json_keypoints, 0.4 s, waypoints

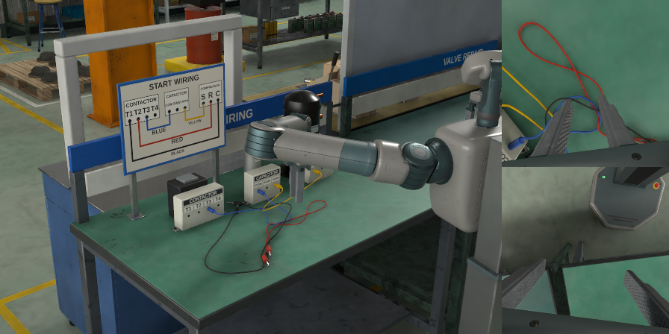R 343 -279 256, 0 0 -100, 0 100 0, 128. L 495 382 91, 1 0 -100, -99 12 -1, 42. Base. Camera -1347 1407 1066, 84 -39 -38, -42 -91 0
{"right": {"points": [343.1, -279.1, 376.2, 342.7, -352.8, 256.0, 342.8, -204.8, 256.4]}, "left": {"points": [494.4, 381.6, 210.8, 464.5, 385.7, 90.7, 525.7, 378.3, 91.0]}, "base": [0.0, 0.0, 0.000]}

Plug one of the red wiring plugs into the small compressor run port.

{"right": {"points": [342.8, -279.2, 376.2, 342.6, -352.9, 256.0, 342.7, -204.9, 256.4]}, "left": {"points": [407.0, 474.1, 210.4, 379.4, 459.2, 90.5, 432.9, 489.9, 90.3]}, "base": [0.2, 0.1, -0.001]}
